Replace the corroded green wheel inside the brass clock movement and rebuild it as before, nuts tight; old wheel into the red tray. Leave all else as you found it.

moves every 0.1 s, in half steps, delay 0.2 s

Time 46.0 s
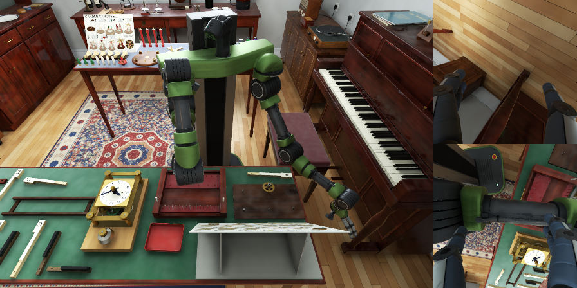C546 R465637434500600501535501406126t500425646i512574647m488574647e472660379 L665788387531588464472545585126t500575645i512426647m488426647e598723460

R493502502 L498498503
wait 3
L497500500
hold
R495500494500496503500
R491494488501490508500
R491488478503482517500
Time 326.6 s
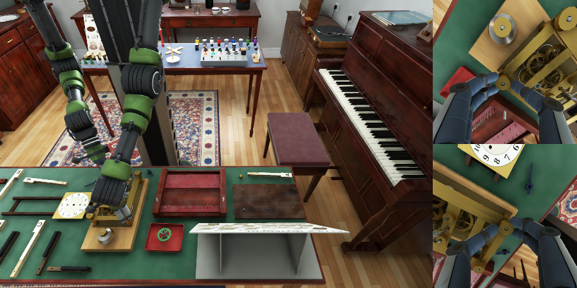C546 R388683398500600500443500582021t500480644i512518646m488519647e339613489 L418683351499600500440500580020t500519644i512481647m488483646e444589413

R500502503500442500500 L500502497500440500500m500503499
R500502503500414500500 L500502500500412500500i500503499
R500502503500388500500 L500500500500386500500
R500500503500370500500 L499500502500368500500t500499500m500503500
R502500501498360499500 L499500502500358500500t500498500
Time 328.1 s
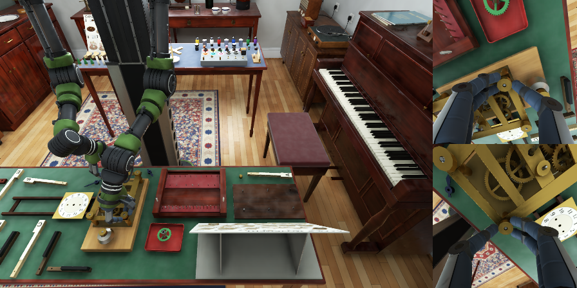C546 R388683399500600500446500416019t500481646i512517648m488517647e350613464 L419683350500600500454501411018t500519645i512485647m488484647e448609447

R502502501500566500500t500512496i500491497m500493497 L498500503500568500500t500493498i500506498m500509497
R502500501500602500500t500510496i500491497m500492497 L498500503500604500500
R502500501500624500500 L498500503500628500500t500493497
R502500501498636499500 L498500503499640502500
R502500501498642499500 L498500503500646503500
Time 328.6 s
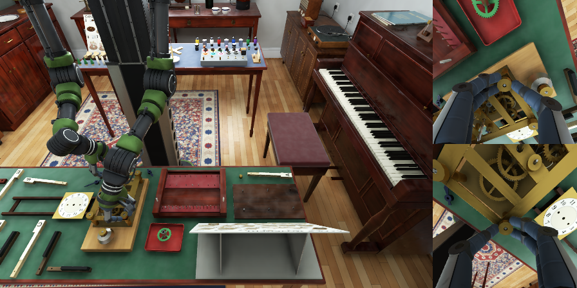C546 R388683399500600500427500431016t500482645i512516647m488516646e348614468 L419683350501600500433501425017t500519645i512486646m488485646e449609446

R500500500498644499500 L498500503500648503500
R500500500498644499500 L498500503500650503500
R500500500498640499500 L499500504500646503500
R500500500497632498500 L499500504503636502500
R500500500497620498500 L499500504503624502500
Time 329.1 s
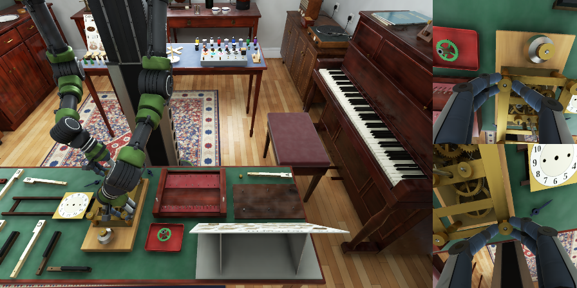C546 R388683398498600501402498520016t500482645i512515647m488515646e343614482 L418683350501600499401502514017t500519644i512486646m488485646e448602430

R500500500497586498500 L501498506502588501500
R500500500497544498500t500508497i500494498m500495498 L501498506502546501500t500494498i500504499m500505498
R502500501497488500500t500503499i500498499m500498499 L499500504500486500500t500498499i500502499m500502499
R500500503499440502500t500499500i500501500m500501500 L500500503500438500500t500501500i500500499m500499500
R502500504499402502500t500497500i500502500m500501500 L500502503500398500500t500503500i500499500m500499500
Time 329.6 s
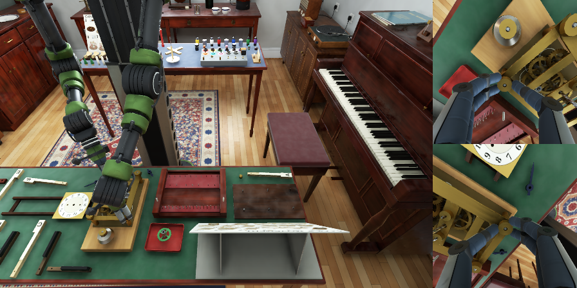C546 R388683398500600501440499580016t500482645i512515647m488515646e339613488 L418683351500600499437500578017t500519644i512485646m488485646e444589414

R502500504500378500500t500496500i500503500m500503500 L499500502500374500500i500498500m500499500
R503500502500364497500t500498500 L497500500500360500500
R503500500500356497500t500499500i500502500 L497500500499352502500t500499500
R503500500500354497500 L498500499498350503500t500497500
R503500500500354497500t500501500i500502500m500502500 L498498499498348503500t500498500i500498500m500498500
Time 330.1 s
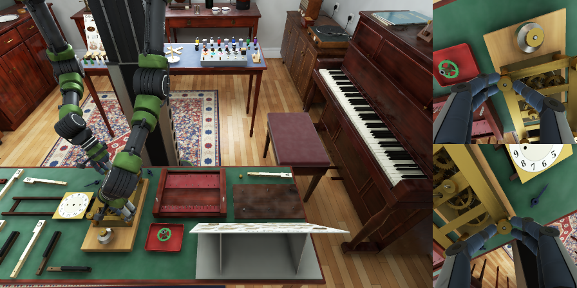C546 R388683399498600501405498533023t500478645i512519647m488518646e342614484 L418683351502600500404501528022t500522644i512483646m488483647e448600426

R502500501501358498500 L498498499498354503500
R502500501501364498500 L497498500496360502500t500499500
R500500503503378500500t500503500i500495499m500496500 L498498499496376502500t500502501i500504500m500504500
R500500503503414500500t500504500m500495500 L498498499495412504500m500505500
R500500503503452500500t500504500i500494500 L497498500496450502500m500505500
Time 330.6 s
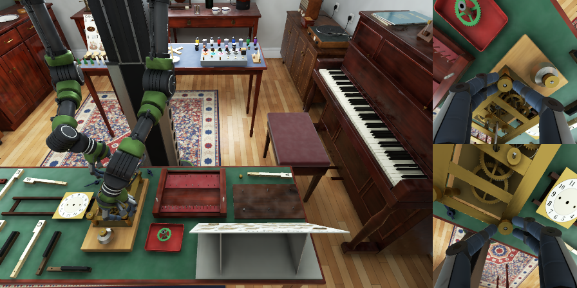C546 R388683399500600499421499439025t500478645i512521647m488520647e348614470 L419683351502600502426502433022t500521645i512481646m488481647e449608444

Rt500504500i500495500m500495500 L497500500497480500500i500505500m500500499
R500502503500502500500t500500501i500499500m500499500 L499500502498502499500t500499500i500501500m500502499
R500502503500538500500t500503499i500498499m500497499 L499502502500538500500t500496499i500503499m500505499
R502502501500574500500t500507497i500495497m500494497 L499502502500576500500t500492498i500505498m500508498
R502502501500606500500t500509496i500493497m500492497 L499502502500608500500t500491497i500507497m500509497
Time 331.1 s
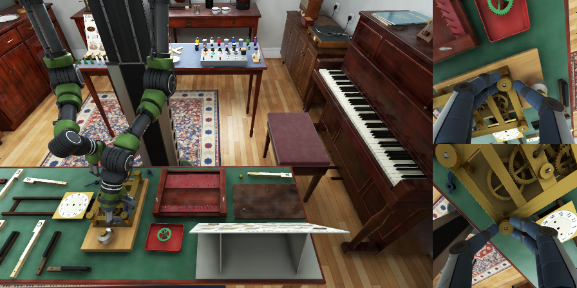C546 R388683399500600500448500414017t500482646i512516647m488516647e350613464 L419683350500600500456500410021t500522645i512485647m488483647e448609448

R500502500500626500500 L497500500499630502500
R500500500500638500500t500509497i500493498m500492497 L497500500500642503500t500491497i500507498
R500500500498644499500 L497500500499648504500
R500500500498646499500 L499500502499650504500
R500500500498646499500 L498498503500650503500t500493498i500505498m500506498
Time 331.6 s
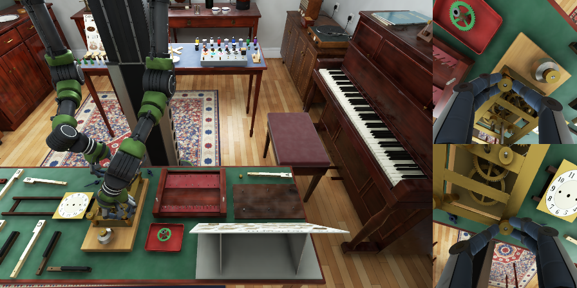C546 R388683398499600500406499465015t500483645i512515646m488515646e346614474 L419683351502600500409502458015t500519645i512487646m488486646e449607440

R500500500497640498500 L498498503502644501500t500492497i500506498m500507498
R499500502497632498500 L498498503503636502500
R499500502497616498500 L499498504503618502500
R500500500497578498500 L499498504503580502500
R502500501496534499500t500507498i500496499m500495499 L499498504503536500500t500494498i500505498m500505498
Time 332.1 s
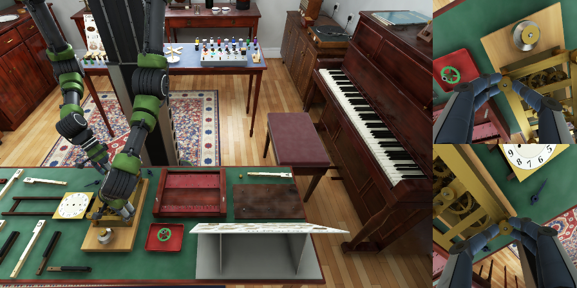C546 R388683398499600501418498558015t500483645i512515646m488515646e341613486 L419683351501600499416501554015t500519644i512487646m488486646e447596421

R500500503497476500500t500502500i500499500m500499500 L498500503501476498500t500498500i500502500m500502500
R500500503497432500500t500499500i500501500m500501500 L498500503501430498500t500501500i500499500m500499500
R500502503500396500500t500497500i500502500m500502500 L499500502500394500500t500503500i500498500m500498500
R503502502498376499500t500497500i500503500m500503500 L500500503500372500500t500503500i500497500m500498499
R503500502500362497500 L500502503500360500500
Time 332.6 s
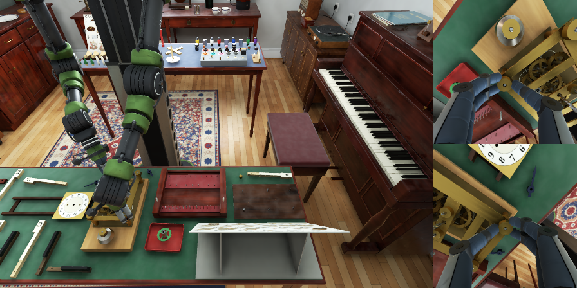C546 R388683398499600500430499572017t500482646i512515647m488515647e340613488 L418683351500600500427500569017t500519645i512486647m488484647e445592416

R504500501500356497500t500500499 L500502503499352502500
R503498500500354497500 L499500502499350502500t500499500
R501500498500354497500i500501500m500502500 L499500502498350503500t500498500i500496500m500497500
R500500500501360498500i500501500 L497500500498356503500t500499500
R499500502501366498500i500502500 L500500500496364502500
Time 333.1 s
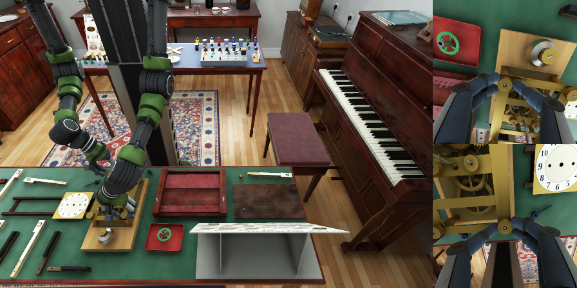C546 R388683399499600500401499489022t500479645i512518647m488518647e345614478 L418683351502600501402502482022t500522645i512483647m488483646e449605435

R500500503502384501500t500503501i500495500m500495500 L498498499496382502500t500502501i500505500m500504501
R500500503502422501500m500495500 L497498498496420502500
Rt500504501m500495500 L496498499m500505500
Rt500505500i500499500m500500499 Lm500506500
R502502501500508500500t500503499i500497499m500498499 L498502503500508500500t500497499i500503499m500503499
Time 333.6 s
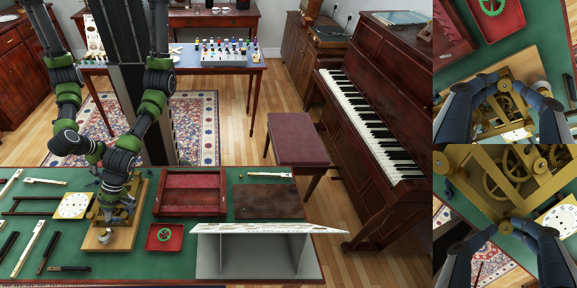C546 R388683399500600499443500418019t500480645i512517647m488517647e349613465 L419683350501600501450501413022t500522645i512483647m488482647e448609447

R502502501500544500500t500506497i500494498m500495498 L498502503500546500500t500493498i500505498m500506498
R502502501500580500500t500508497i500491497m500491498 L498502503500582500500t500490497i500508497m500508497
R500502500500612500500t500506498i500493498m500492498 L499502502500614500500m500507497
R500500500498630499500t500505498m500494498 L499500502499632502500t500495498i500506498m500505498
R500500500498640499500i500495498 L497500500500644503500m500504499
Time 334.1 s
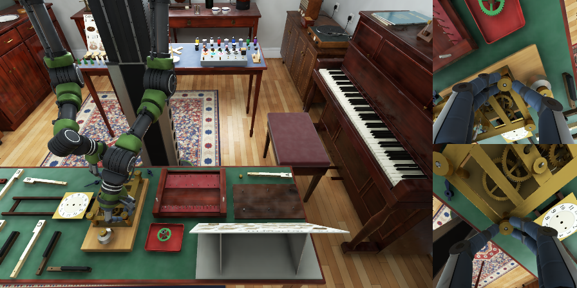C546 R388683399500600500434500425016t500483645i512515647m488516647e349614466 L419683351501600500440501420016t500519645i512485647m488486647e449609446

R502500501500642497500t500507497 L497500500500648503500t500494499
R502500501500644497500t500508497i500495498m500494498 L497500500500650503500m500503499
R500500500498644499500t500509497i500494498m500493498 L498500503500650503500
R500500500498638499500 L498500503500642503500
R499500502497628498500 L499500504500632503500t500493498i500506498m500505498
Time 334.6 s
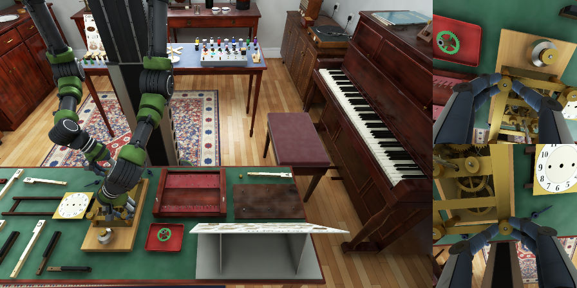C546 R388683398499600501400499509015t500482645i512514646m488515646e344614481 L418683351502600500400502502015t500519645i512486646m488486646e449603432

R500500500497608498500t500506498i500496499m500496499 L499498504502610501500t500496499i500504499m500503499
R502500501496570499500t500501500i500499500m500499500 L499498504502572501500t500499500i500501500m500501500
Rt500499500i500501500m500501500 Lt500501500i500499500m500499500
R502500501497512500500t500497500i500503500m500502500 Lt500503500i500498500m500498500
Rt500496500i500503500m500503500 Lt500504500i500498500m500497500
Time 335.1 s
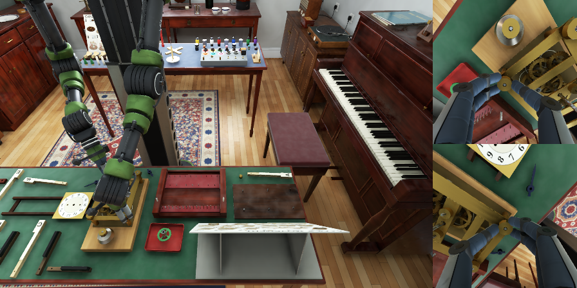C546 R388683398500600501439499579016t500482645i512515647m488516647e340613488 L418683351500600499435501576016t500519645i512485647m488486647e444590414

Rt500497500 Lt500502500i500499499
Rt500500499i500502499m500502499 L500502500t500499500
Rt500501499m500501499 Lt500499500m500499499
Rt500501500 Lt500499500
R499502502500498500500i500502500m500501500 L502502501500498500500
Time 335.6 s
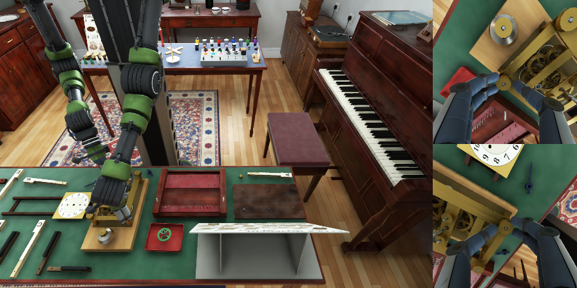C546 R388683398500600500443500582023t500478645i512518647m488519647e339613488 L418683351500600500440500580022t500522645i512482647m488482647e444589413

R499502504500472500500t500499501 L500502500500470500500
R499502504500436500500 L500502500500436500500
R502502504500404500500 L500502500500402500500i500498500m500498500
R503500502500380500500m500501500 L502500501500378500500
R504500501498366499500 L499500502499362502500t500501500i500498500
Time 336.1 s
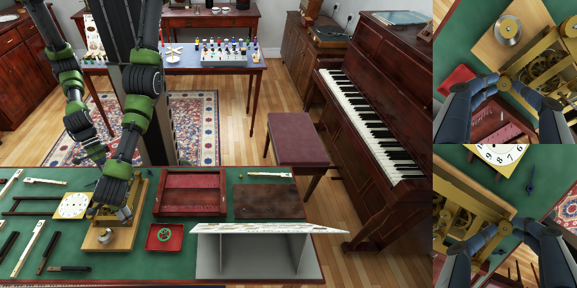C546 R388683398499600500433499574024t500479645i512520646m488520646e340613488 L418683351500600500430500571022t500521645i512482646m488482646e445591415

R503500500500358497500 L499500502499356502500
R503500500500354497500 L499500502499352502500i500499500
R503500500500354497500 L499500502499352502500
R502500501501356498500 L499500502499354502500
R500500503501364498500 L499500502498362503500
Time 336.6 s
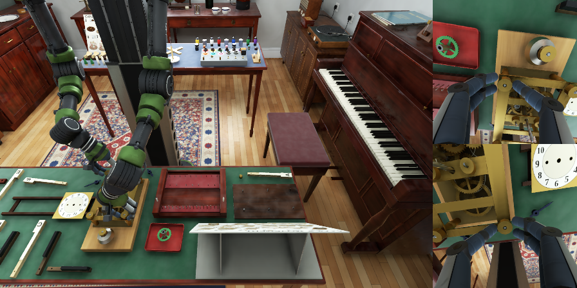C546 R388683399499600500400499495025t500478646i512520646m488521646e345614479 L419683350501600500401501488025t500522645i512480646m488480646e449604434

R500500503503376500500t500504500i500498500m500497500 L498498499496372502500t500497500i500503500m500502500
R500500503503410500500t500505500i500496500m500496500 L497498498496408502500t500496500i500504500m500504500
Rt500505500 Lt500501500i500504500
Rt500501500i500496500m500496500 L497500500t500502500i500504500m500504500
R499502502500500500500t500502499i500499500m500499500 L499502502499498502500i500504500m500499500
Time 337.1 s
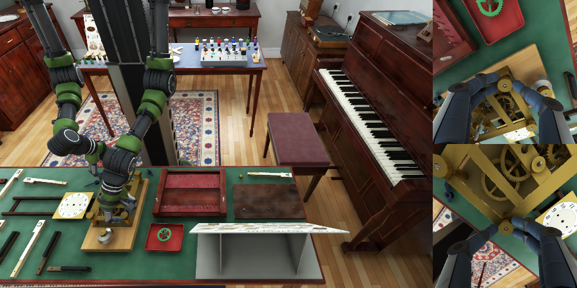C546 R388683399500600499441500419021t500481646i512519646m488519646e349614465 L419683350501600501448501414022t500520645i512481646m488481646e448609447

R499502502500532500500t500506498i500497499m500497499 L498502503500534500500t500500501i500499500m500501500
R500502500500570500500t500510496i500494498m500495498 L498502503500572500500t500495499i500502499m500503499
R500502500500604500500t500510496m500493497 L499502502500606500500t500492497i500505498m500506498
R500500500500626500500t500510497i500494498 L499502502499628502500t500490497i500507498m500507498
R500500500500638500500t500510497m500493498 L499500502499640502500t500493498i500505499m500504499
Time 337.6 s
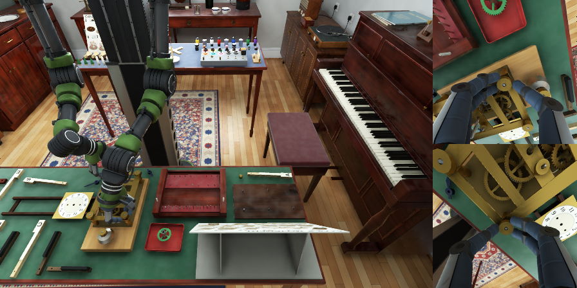C546 R388683399500600500437500422017t500482645i512517646m488517646e349614466 L418683350501600501444501417021t500521646i512483646m488482646e449609447

R500500500500642500500 L498500503499648502500t500493498i500504499m500503499
R500500500498646499500 L498500503500650503500m500504499
R499500502498646499500 L498500503500650503500t500491497i500505498m500505499
R497500500497642498500 L500498503502644504500
R497500500497632498500 L500498503502636501500
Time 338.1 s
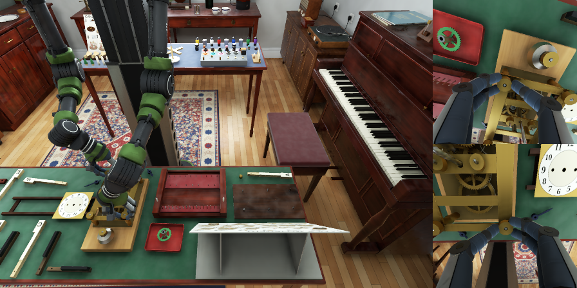C546 R388683398499600501400499502016t500483645i512516646m488517646e344614479 L418683351502600499400502496016t500519645i512486646m488485646e449604433

R499500502496618499500 L500498503502620501500
R499500502496582499500 L499498504502584501500
R502500501496538499500t500508497i500497499m500496498 L500498503502540501500t500494498i500504499m500504499
R500500503497482500500t500502499i500499499m500498499 L500500503500482500500t500498500i500502500m500501500
R500500503499436502500t500499500i500501500m500501500 L500500503500434500500t500501500i500499500m500500499
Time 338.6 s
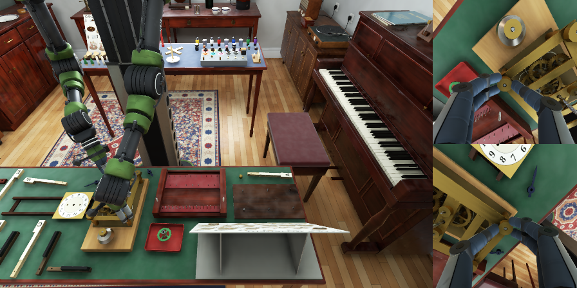C546 R388683398500600501437499577016t500483646i512515646m488516646e340613488 L418683351500600499433500575015t500518645i512486646m488486646e445590414

R500500503500400500500t500497500i500502500m500502500 L500500503500396500500t500503500i500498500m500498500
R502502504500376500500t500497500i500503500m500503500 L500500500500374500500
R503502502500364497500 L499500502500360500500
R503500500498356496500 L499500502499354502500m500499500
R503498500500354497500 L499500502499352502500
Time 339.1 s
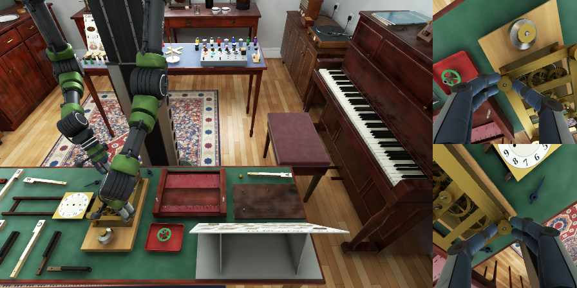C546 R388683399498600501412498548022t500479646i512517646m488518646e342613486 L418683351501600500410501543020t500521645i512484646m488483646e447597423

R503500500500354497500 L498500499499352502500i500497500m500498500
R502500501501358498500i500501501 L498500499498356503500m500498500
R500500503501366498500 L498500499496362502500t500499500m500498500
R500500503503382500500t500505500i500497501m500496501 L497500500496378502500t500496500i500504500m500504500
R500500503503418500500i500495500 L496498499496416502500i500504500
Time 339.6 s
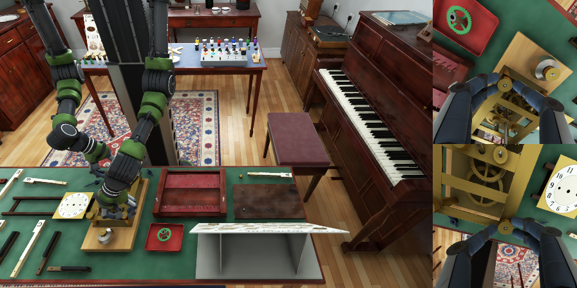C546 R388683399500600499412499453024t500478646i512519646m488520646e347614472 L419683350502600501415502447023t500522645i512482646m488482646e449607441

Rt500505500i500495500m500496500 Lt500501500i500504500
Rt500501500i500499500m500494500 L499500502t500501500i500499500m500500501
R500502503500504500500t500503499i500497499m500497499 L499502502500504500500t500497499i500502499m500503499
R500502503499540502500t500507497i500494497m500495498 L498502503500542500500t500492498i500505498m500506498
R502502501499578502500t500509496i500492497m500495497 L498502503500578500500t500490497i500508498m500508497
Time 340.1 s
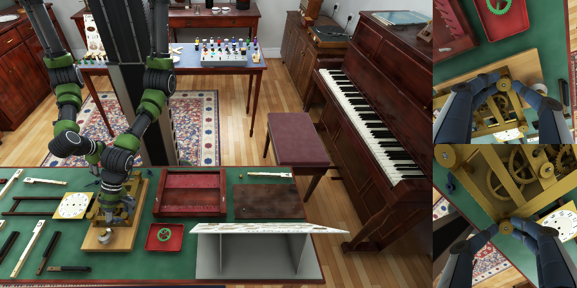C546 R388683399501600500448500414018t500482646i512518647m488517647e350613464 L419683350500600500456500410020t500520645i512483647m488482647e448609448

R500502500500610500500t500507497i500494498 L499502504500612500500
R500500500500628500500i500494498 L500500503499632502500i500507498
R500500500498638499500t500508497m500494498 L499500502499642502500t500492497
R500500500498644499500t500510497i500493498 L499500502500648503500
R500500500498646499500 L499500502500650503500t500491497
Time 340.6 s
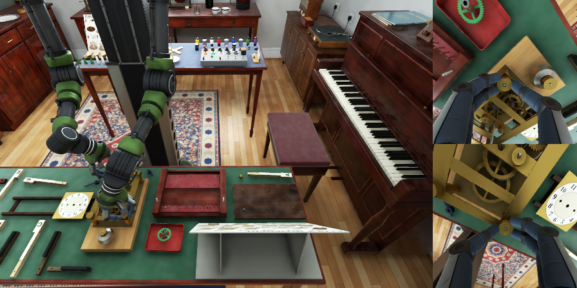C546 R388683399499600500418499442016t500482645i512517646m488516646e347614471 L418683350502600501424502436015t500518645i512485646m488485646e449608443

R500500500498646499500 L500500503502650504500
R500500500497638498500 L500500503503642502500
R499500502497630498500 L502500504502634501500
R500500500497610498500 L502500504503616500500
R500500500497574498500 L502498504503578500500
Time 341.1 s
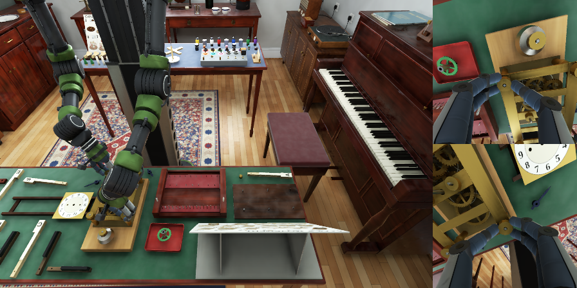C546 R388683398499600501410498545016t500482645i512516646m488515646e342614485 L418683351500600499408501539015t500518645i512486646m488485646e447598424

R500500500497528500500t500507498i500496499m500497499 L500498503503530500500t500494498i500503499m500503499
R500500503497472500500t500501500i500499500m500499500 L500500503501470498500t500499500i500501500m500501500
R500500503499428502500t500498500i500501500m500501500 L502500501500426500500t500501500i500499500m500499500
R500500503499394502500t500497500i500502500m500502500 L502500501500392500500t500503500i500498500m500498500
R502500504498374499500t500497500i500503500m500503500 L502500501500372500500
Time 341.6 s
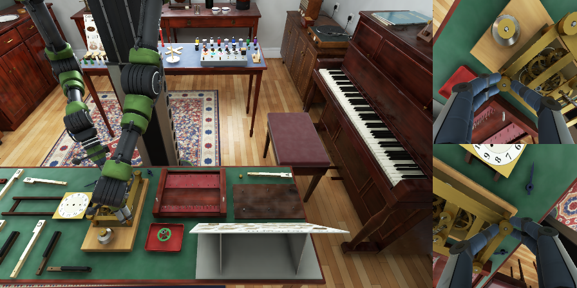C546 R388683398500600501438500578017t500482646i512517647m488516646e339613488 L418683351500600500434500575016t500518645i512485646m488484646e444590414

R503500502500362497500 L499502502500360500500i500498500
R504500501500356497500 L499502502499354502500
R503500500500354497500 L499500502499352502500
R501500498500354497500i500501500m500502500 L499500502498350503500t500499500i500498500m500498500
R500500500501358498500 L499500502498356503500i500497500
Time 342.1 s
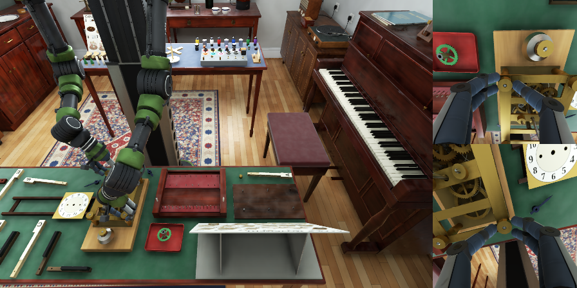C546 R388683399499600500400499508024t500478646i512519647m488518646e344614481 L418683350502600500400502501021t500521645i512483646m488482646e449603432

R500500503501366498500 L499500502498364503500i500498500
R500500503503388500500t500506499i500494499m500496500 L498500499496386502500t500497501i500504500m500505500
R500500503503426500500 L497500498496424502500t500501501i500504500m500505500
Rt500506500i500494500 Li500504500
Rt500500501i500499500m500500501 L499500502t500502500i500501500m500500499
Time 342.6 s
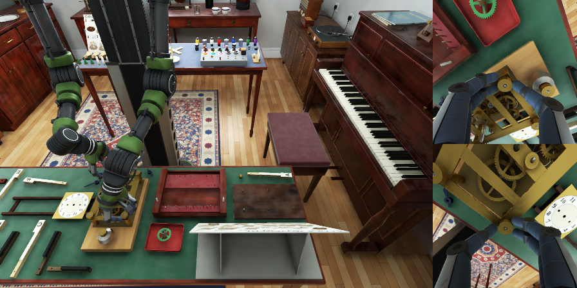C546 R388683399500600499436500424023t500479646i512519647m488520646e349614467 L419683350501600501442501418022t500521645i512481646m488481646e449609446

R500502503500512500500t500503499i500497499m500498499 L498500503500512500500t500495499i500502500m500504499
R502502501500548500500t500507497i500494498m500495498 L498502503500550500500t500491497i500505498m500507497
R502502501500584500500t500510496i500492497m500492497 L498502503501586498500t500488496i500507497m500509497
R500502500500614500500 L498502503500616500500t500492497i500506498m500506498
R500500500500630500500i500492497 L498500503500634500500m500506498
